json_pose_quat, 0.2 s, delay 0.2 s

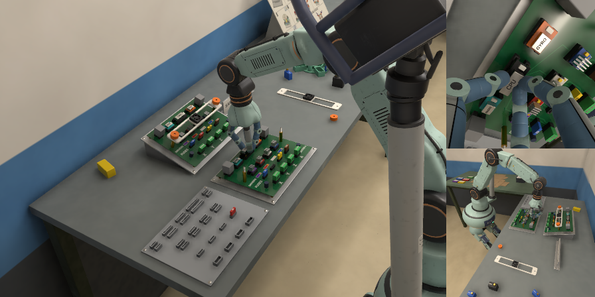R 493 55 44, -10 -8 -99, -91 -39 12, 7, tips 0 -23 146, 5 3 148, -5 2 147. Base. Camera -307 775 820, 64 -50 -59, -64 -76 -6
{"arm": {"position": [0.493, 0.055, 0.044], "rotation": [0.058, 0.835, -0.547, -0.020], "gripper": 0.007, "thumb": [0.000, -0.023, 0.146], "index": [0.005, 0.003, 0.148], "middle": [-0.005, 0.002, 0.147]}, "base": [0.000, 0.000, 0.000]}

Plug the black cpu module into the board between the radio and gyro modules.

{"arm": {"position": [0.493, 0.055, 0.023], "gripper": 0.014, "thumb": [0.000, -0.010, 0.141], "index": [-0.016, -0.009, 0.133], "middle": [0.015, -0.009, 0.133]}}
